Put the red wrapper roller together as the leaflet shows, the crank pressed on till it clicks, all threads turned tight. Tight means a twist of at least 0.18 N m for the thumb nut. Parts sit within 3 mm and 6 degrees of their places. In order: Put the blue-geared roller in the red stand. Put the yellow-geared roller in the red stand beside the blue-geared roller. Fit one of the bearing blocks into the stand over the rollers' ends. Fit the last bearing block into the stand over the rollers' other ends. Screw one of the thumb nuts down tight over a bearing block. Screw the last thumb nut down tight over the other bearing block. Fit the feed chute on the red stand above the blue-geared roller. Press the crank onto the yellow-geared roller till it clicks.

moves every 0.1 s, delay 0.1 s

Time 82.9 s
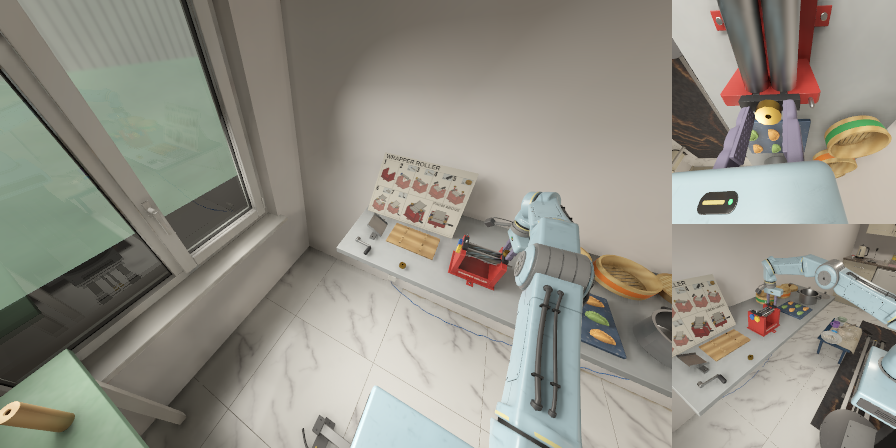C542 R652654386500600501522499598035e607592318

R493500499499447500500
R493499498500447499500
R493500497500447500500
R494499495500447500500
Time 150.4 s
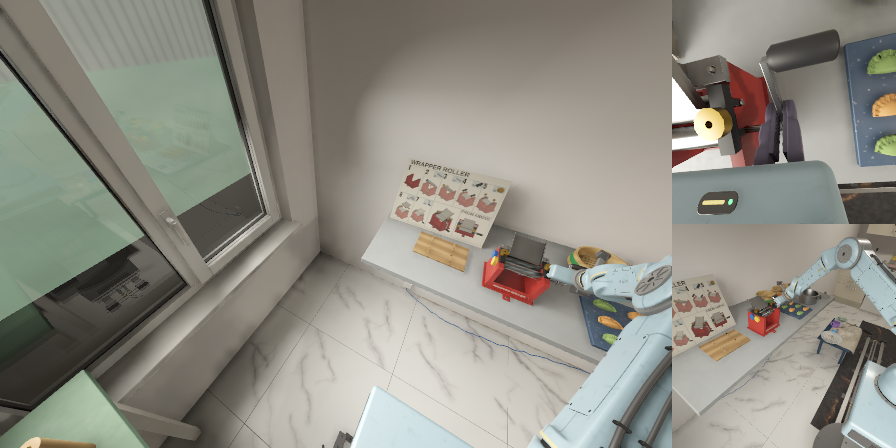C542 R691661361531577556588500452005e626571290

R496500501
R495500502
R495500503
R496500503
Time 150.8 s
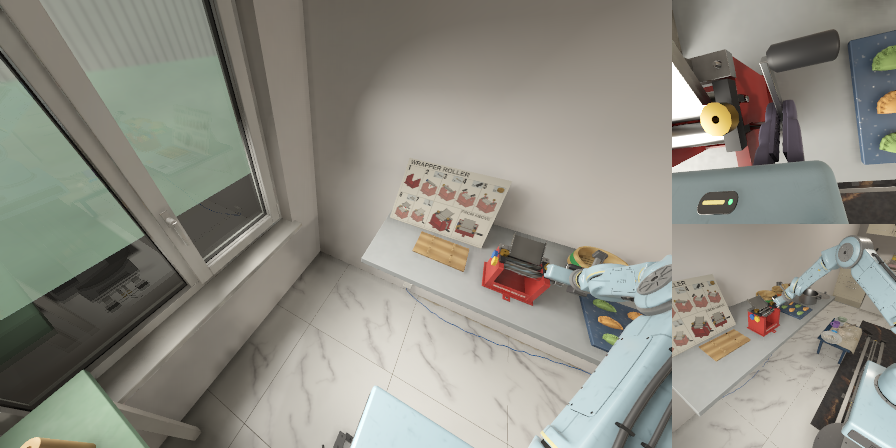C542 R689661361531577556588500452005e626570290

R495499503
R495499503
R495500503
R495500503
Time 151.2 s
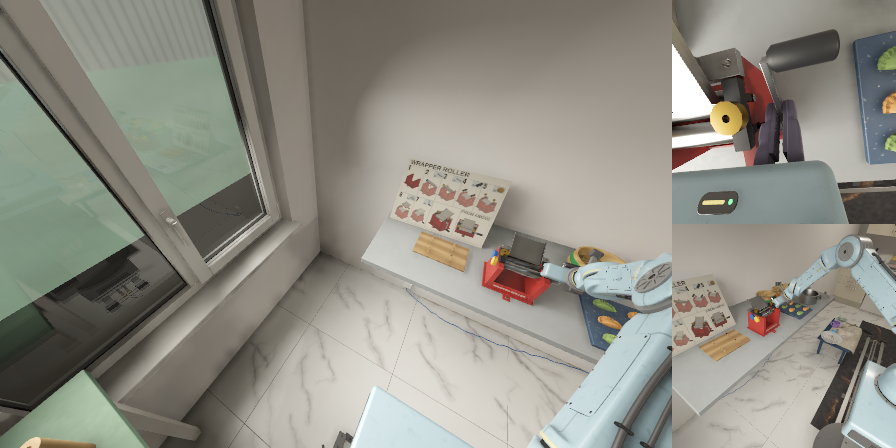C542 R687661362531577556588500452005e625570290

R495499503
R495499502
R496500502
hold
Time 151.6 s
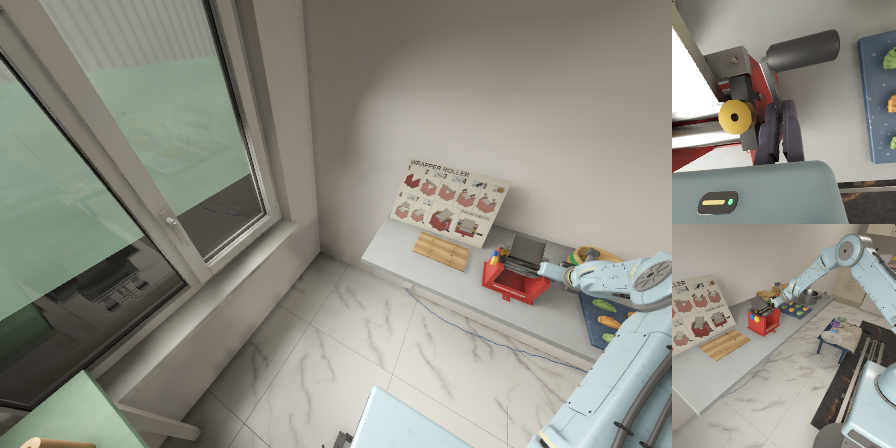C542 R685661363531577556587500451005e624569291

hold
R499499500
R502499499
R504499498
R504499497
R503499497
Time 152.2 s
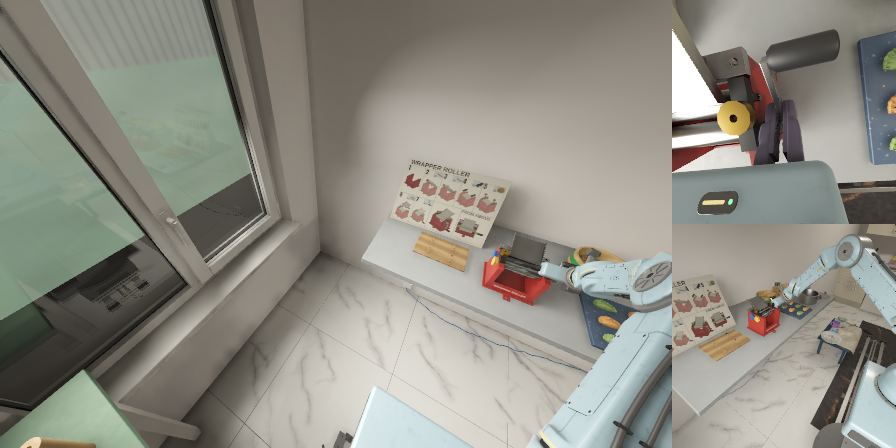C542 R686661363531577556588500452005e625570291

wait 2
R501499498
R500500499500501500510
R501500499500500500505
R501499498
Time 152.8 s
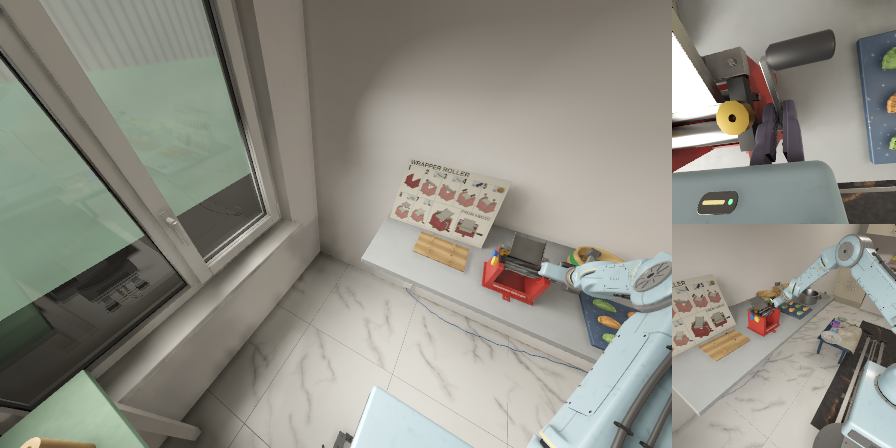C542 R686661363531577556587500452012e625570291

R499495496
R496490493
R493483488
R492477485500500500509
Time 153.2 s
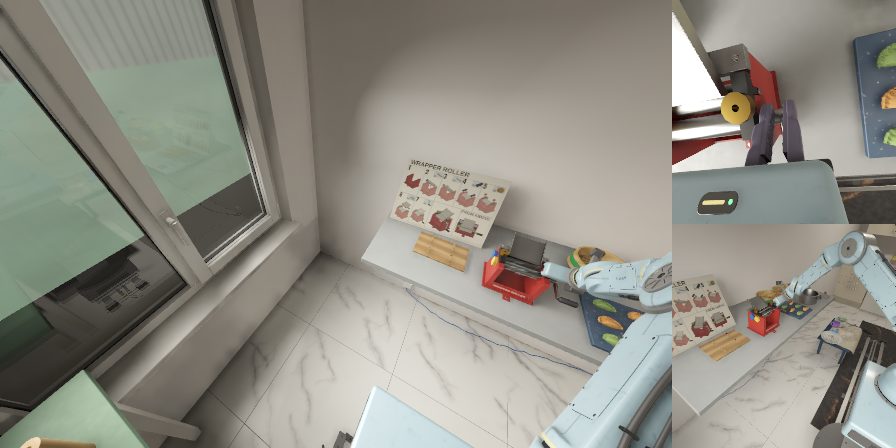C542 R685658361531577556588500452011e624567289

R492472485
R492469488500500500523
R494466491
R496468492499500500528
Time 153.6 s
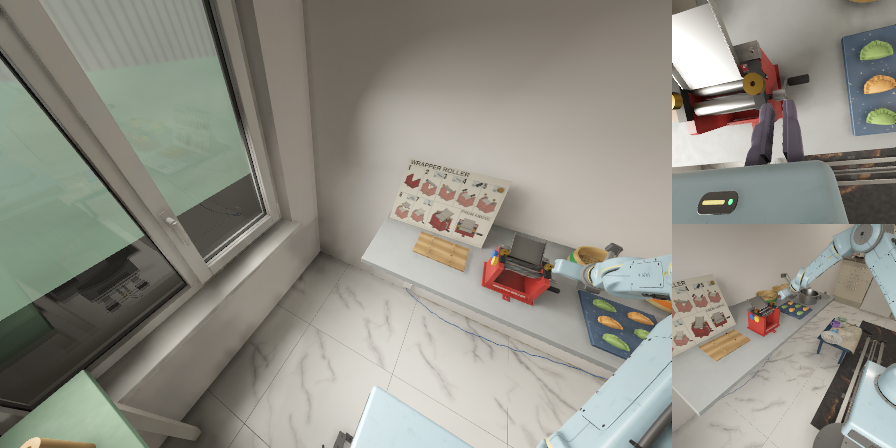C542 R682647355531576557588500452011e619556283

R497475494
R498483496500501500509
R499491498
R500496500
